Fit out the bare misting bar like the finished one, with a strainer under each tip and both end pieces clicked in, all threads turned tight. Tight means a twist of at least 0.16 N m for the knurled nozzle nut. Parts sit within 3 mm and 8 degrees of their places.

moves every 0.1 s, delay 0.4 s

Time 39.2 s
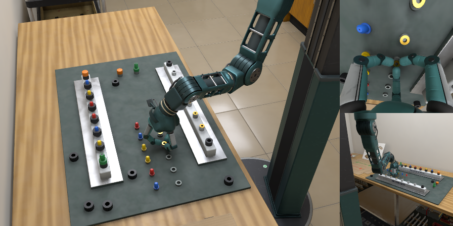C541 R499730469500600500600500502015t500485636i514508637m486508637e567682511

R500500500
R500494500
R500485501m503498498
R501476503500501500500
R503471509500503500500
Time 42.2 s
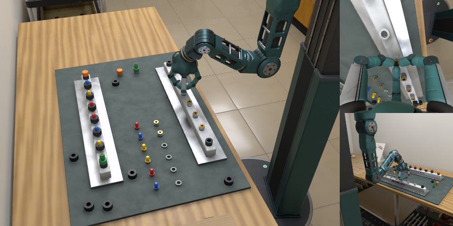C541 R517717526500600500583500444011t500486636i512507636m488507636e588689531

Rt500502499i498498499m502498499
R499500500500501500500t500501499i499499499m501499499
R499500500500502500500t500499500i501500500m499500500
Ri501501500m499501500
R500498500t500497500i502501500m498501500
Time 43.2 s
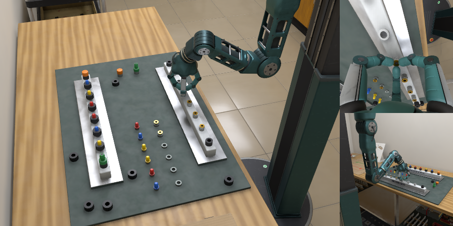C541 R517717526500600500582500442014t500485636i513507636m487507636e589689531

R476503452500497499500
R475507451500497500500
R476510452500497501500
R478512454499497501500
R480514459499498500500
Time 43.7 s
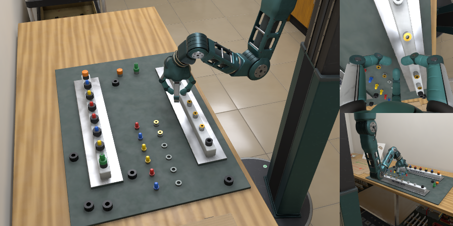C541 R509713510501600500584500446024t500480636i518510636m482510636e577687525

R485513470
R490510481
R495505491
hold
hold
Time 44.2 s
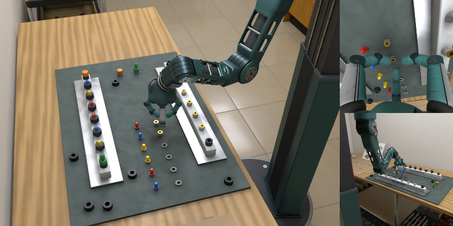C541 R498718488501600501586500450024t500480636i518510636m482510636e565682513

hold
R501507500
R501513500
R501517501
R500517501500499501500
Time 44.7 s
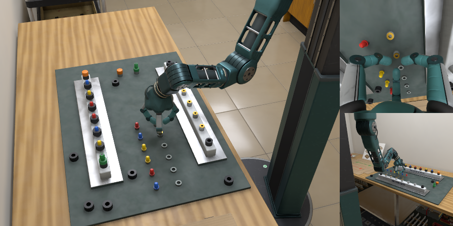C541 R495721482500600500586500450024t500480636i518510636m482510636e562680510

R500514501
R500509500
R500505500
hold
R500500500
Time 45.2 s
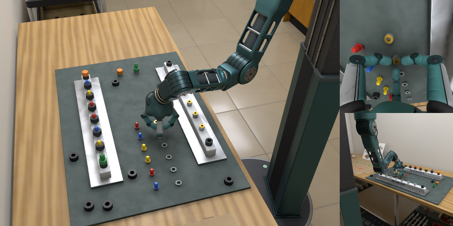C541 R496727483500600500587500450024t500480636i518510636m482510636e564681511

hold
Rt500503500i498499500m502499500
Rt500505500i496498500m504497500
Rt500505500
Rt500504500i496498500m504497500
Rt500504500i496498500m504497500
Ri496498500m504497500
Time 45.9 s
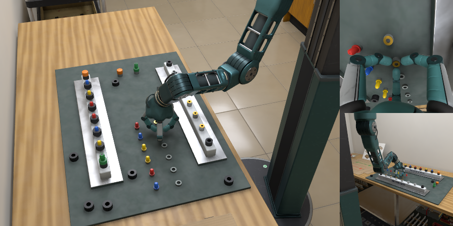C541 R496730483500600500587500450024t500480636i518510636m482510636e564682512

Rt500499500i496498500m500500499
Rt500500499i498499498m503498498
Rt500502498i496498496m504497496
Ri497499497m505497497
R500500500
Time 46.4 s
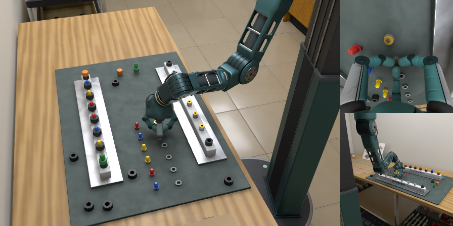C541 R495729482500600500587500450011t500487636i512507637m488507637e564682512

R500493500
R500485501
R501476504500501500500m504497498
R503471510
R507469523500503500500
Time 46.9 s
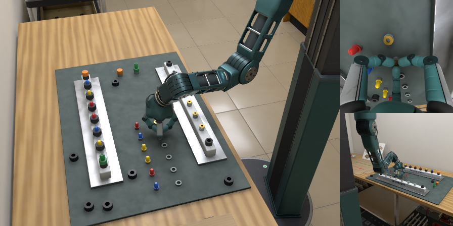C541 R496729483500600500587500450011t500486636i512507636m488507636e564682512

R511471536500505500500
R513478545500507499500
R514484550500508499500m504497497
R515489552500509500500i496497497
R515492553501509500500m504497497
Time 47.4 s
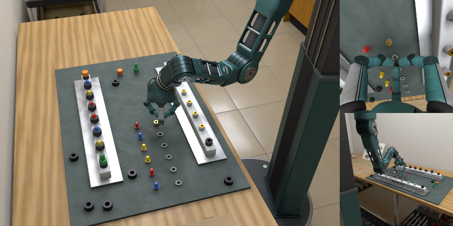C541 R498716489499600500585501447011t500486636i512507636m488507637e564682513

R515494554501509499500m504497497
R515496553501508499500i496497497m504497497
R515499551501506500500
R513500546501504500500
R510500535501503500500i496497497m504497497
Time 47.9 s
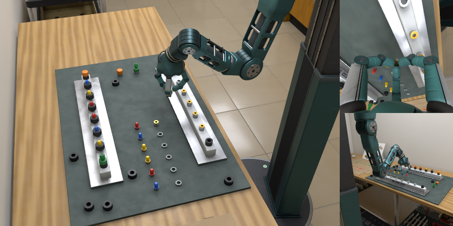C541 R505708517499600500576500435011t500486636i512507636m488507637e571686523

R506500523i496497497m504497497
R503500511i496497497m504497497
Ri496497497m504497497
hold
hold
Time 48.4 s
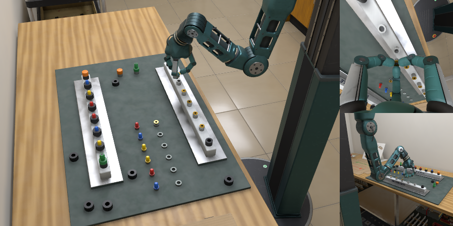C541 R512708539500600500570500429011t500486636i512507636m488507637e578688531

R500509500
R500518500
R500519499
R500515499
R500512500
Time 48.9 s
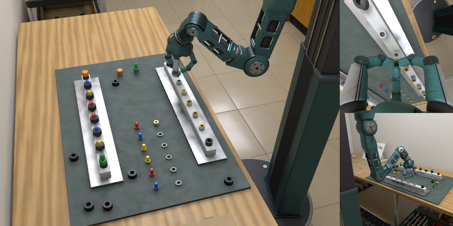C541 R512708542500600500570501428011t500486636i512507636m488507637e579688531

R500510500
R500506500
hold
hold
R500500500499501500500t500501500i497497498m503498498
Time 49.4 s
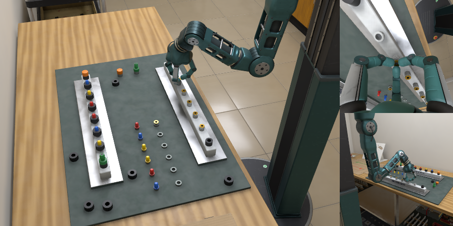C541 R513716541500600500570500429011t500486636i512507636m488507637e584689532

R500500500499502500500i499499499m501499499
R500500500500502500500t500499500i501500500m499500500
R499498500i501501500m499501500
R498492497500499500500t500497500i502501500m498501500
R497486492500497500500t500494500i505503500m494503500
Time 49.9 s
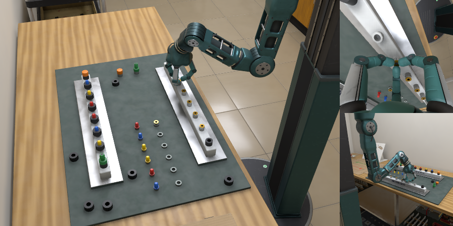C541 R513717541500600500569500428011t500486636i512507636m488507637e584689532

R490487478500495500500
R483491463500494500500
R479497453500492499500
R477502449500489499500
R476507448500488500500
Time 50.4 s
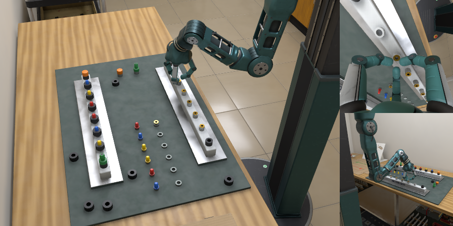C541 R511714539500600500570500429019t500482636i515509636m485509637e582688531

R477510449499488501500
R479513452499490501500
R481514457499492500500
R485513468499495500500
R490510479
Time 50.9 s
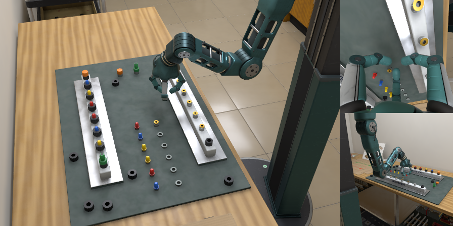C541 R500714513500600501582500443024t500480636i518510636m482510637e571686524

R496506490
hold
hold
hold
R499506501
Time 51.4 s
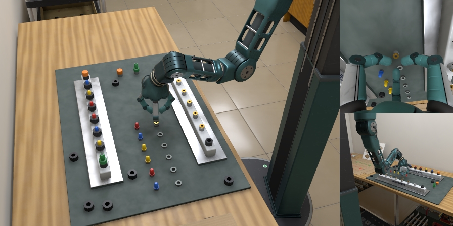C541 R492720495500600500587500451024t500480636i518510636m482510637e563682517

R499513501
R499517501
R500517500
R500514500
R501510500
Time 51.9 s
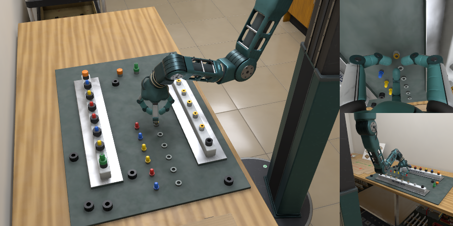C541 R492722496500600500587500451024t500480636i518510636m482510637e563682517

R500505501
R500502500
R500500500
hold
Rt500503500i498499500m503498500
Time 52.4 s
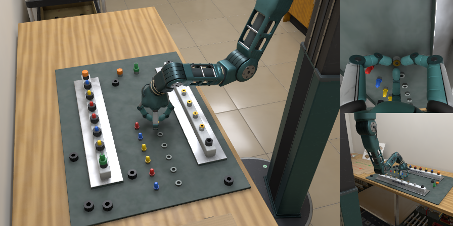C541 R492730496500600500587500451024t500480636i518510636m482510637e564683517

Rt500505500i496498500m505497500
hold
Rt500504500i496498500m505497499
Rt500503500i496498500m505497499
Rt500503500i496498500m504497500
Rt500499500i499500500m501500500
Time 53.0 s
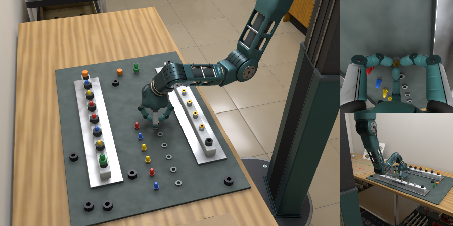C541 R492730496500600500587500451018t500483636i515509636m485509637e565683517

Rt500501499i497498497m503498497
R500500500t500502498i495497496m504497496
R500494500i496498497
R500486501i495497497
R500479503t500503498i495497496
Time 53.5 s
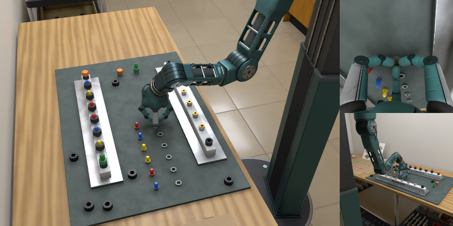C541 R492729496500600500587500451011t500486636i513507637m488507637e565683517

R502474507500501500500m505497497
R504473516500503500500
R507474527500505500500
R510478537500508499500i494497496
R511482544501510499500
